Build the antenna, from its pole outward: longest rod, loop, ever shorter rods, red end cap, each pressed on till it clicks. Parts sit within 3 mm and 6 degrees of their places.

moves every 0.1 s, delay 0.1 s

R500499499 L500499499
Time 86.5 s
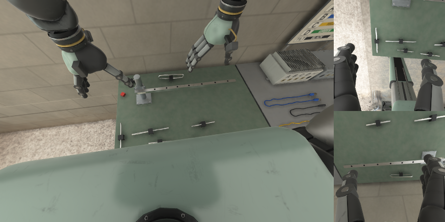C564 R542573338500600500401500486126t500425645i523574647m500574647r477574647e605490299 L452575311499600500599501515126t500576645i523426647m500426647r477426647e392487268

Li500498499r500498499
Li500490495r500490495
Li500486493r500486493
Li500480489r500480489
L500500498i500485491r500485491
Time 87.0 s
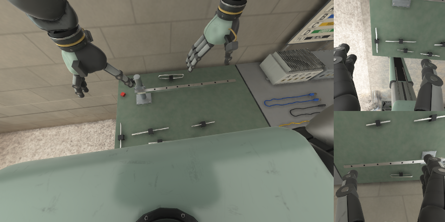C564 R542573338500600499401500486126t500425645i523574647m500574647r477574647e605490299 L452574312499600500599501515126t500576645i523415642m500426647r477415642e392487268

Li500487491r500487491
Li500491493r500491493
hold
hold
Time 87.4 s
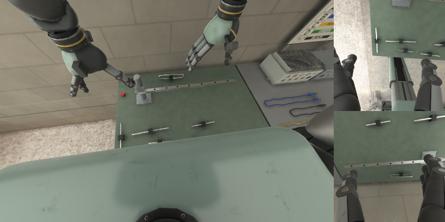C564 R542573338500600499401500486126t500425645i523574647m500574647r477574647e605490299 L452575311499600500599501515126t500576645i523399631m500426647r477399631e392487268

R506502501 L506499496500496500500t500496500m500504500
R514506504e504498494 L516500490500491500500t500493500m500507500
R524510509e509500492 L525508486500484500500t500490500m500510500
R533514512 L530520484500478500500t500489500m500510500
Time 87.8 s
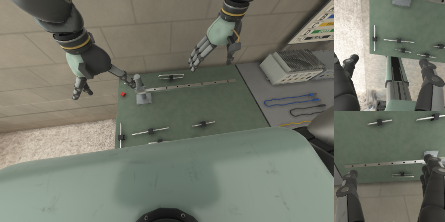C564 R547575340500600499401500486126t500425645i523574647m500574647r477574647e607490298 L457575309499600500597501524121t500571645i523398630m500432647r477398630e393486269

R539517515e515508494 L527533486500475500500t500491500m500511500
R541518517501500500500e514506492 L520544490499473500500t500492500m500511500
R539517516 L514550492499472499500t500494500m500511500
R534515514 L511551493500472499500t500494500m500511500
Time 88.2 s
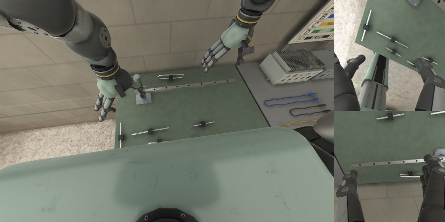C564 R563583347500600500401500486126t500425645i523574647m500574647r477574647e612493294 L467591304499600499581501559097t500560646i523398630m500445647r477398630e399489281

R528512511 L510552493500471500500t500494499m500511500e518526536
R521508507 L509552493500471500500t500493499m500504500e520528534
R512505503 L508551493500472500500t500492499m500504500e519533533
R504502500 L508551494500472500500t500491500m500504500e518537531
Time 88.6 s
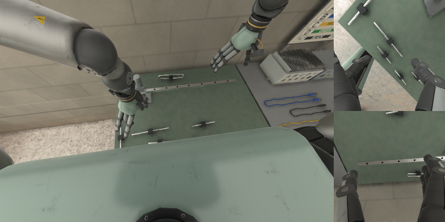C564 R574588352500600500401500486126t500425645i523574647m500574647r477574647e617497293 L472614301500600499549501587080t500553645i523398630m500455647r477398630e407501296

L508551495500472500500t500491500e518539528
L507552495500472500500t500491500i500501501m500518498r500501501
L507549495500473500500t500502500i500500499m500501500r500500499
L507545494499475500500t500501500
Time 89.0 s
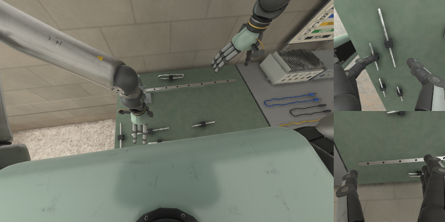C564 R575588352500600500401500486126t500425645i523574647m500574647r477574647e618497293 L475637299500600498509502600060t500544645i523398630m500465646r477398630e416518309

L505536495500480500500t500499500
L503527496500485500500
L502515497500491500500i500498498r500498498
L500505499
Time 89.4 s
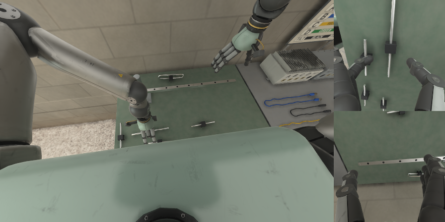C564 R575588352500600500401500486126t500425645i523574647m500574647r477574647e617497293 L478652298500600497481503598067t500544645i523402633m500460647r477402633e420534314

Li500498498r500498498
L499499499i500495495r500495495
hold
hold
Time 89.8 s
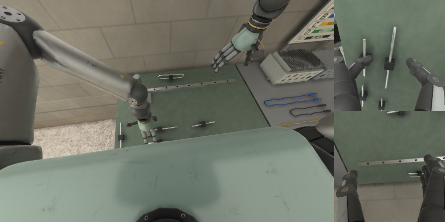C564 R575588352500600500401500486126t500425645i523574647m500574647r477574647e618497293 L478652298500600497480503598066t500543645i523403634m500459647r477403634e420535315

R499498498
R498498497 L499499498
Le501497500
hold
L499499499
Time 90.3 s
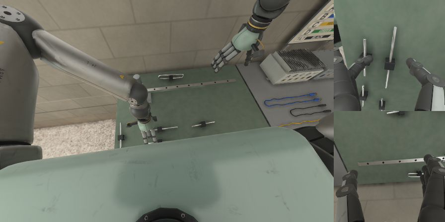C564 R575588352500600500401500486126t500425645i523574647m500574647r477574647e618497293 L478652298500600497480503598066t500543645i523402633m500459647r477402633e421535315

hold
L501500499t500498500m500502500
L507503501500501500500t500495500m500505500
L514506503
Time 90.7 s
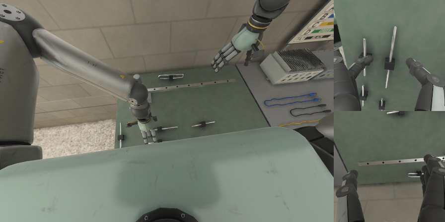C564 R575588352500600500401500486126t500425645i523574647m500574647r477574647e618497293 L479652298500600497481503598065t500543645i523402633m500460647r477402633e421535315

L522509505500502500500t500495500m500505500
L526512505501503500500t500495500m500505500
L522517504t500495500
L515520503t500495499i500496496m500507499r500496496
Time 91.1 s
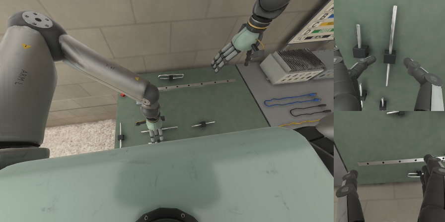C564 R575588352500600500401500486126t500425645i523574647m500574647r477574647e617497293 L488657301500600498484502599054t500537645i523402633m500466647r477402633e430539317

L507518501500500499500t500485497i500498498m500522494r500498498
L501514500t500498500i500495496m500503500r500495496
L499507499m500494501
Lt500505501m500488503
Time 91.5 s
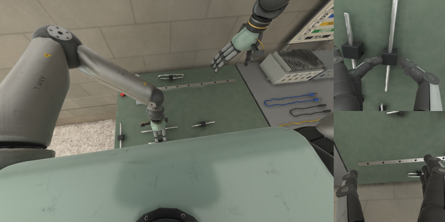C564 R574588352500600500401500486126t500425645i523574647m500574647r477574647e617497293 L491664301501600498484503599035t500529644i523402633m500477645r477402633e434546318

Lm500493501
Lm500498500
Lt500498500m500503500
R499498499 Lt500494500m500507500
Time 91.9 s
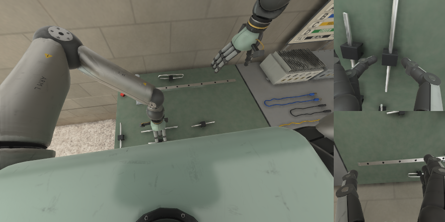C564 R575588352500600500401500486126t500425645i523574647m500574647r477574647e617497293 L491665301501600498484502599047t500533645i523398630m500468647r477398630e434546318

Lt500491500m500510500
Lt500489500m500511500
Lt500495499m500508498
L499500499t500481493i500502501m500527488r500502501
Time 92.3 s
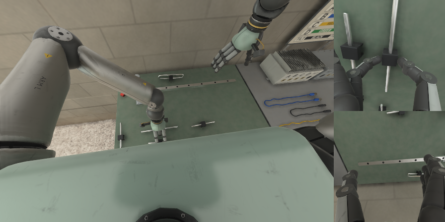C564 R575588352500600500401500486126t500425645i523574647m500574647r477574647e617497293 L491665301501600498484502599029t500525645i523398630m500478647r477398630e434546318

Lt500468485i500504504m500545472r500504504
Lt500461478i500507505m500552461r500507505
Li500506505m500551462r500506505
Lt500462478i500506505m500552462r500506505
